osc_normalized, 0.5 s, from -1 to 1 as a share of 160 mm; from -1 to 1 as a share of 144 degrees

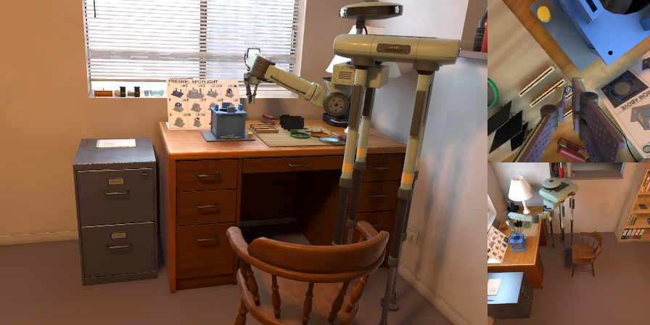R 739 -213 185, -1 0 -100, 100 3 -1, 8. Base. Camera -252 1900 576, 41 -86 -31, -89 -45 5

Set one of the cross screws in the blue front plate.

[0.332, 0.265, 0.008, -0.001, -0.002, 0.098, 0.99, 0.000, 0.000, 0.000]
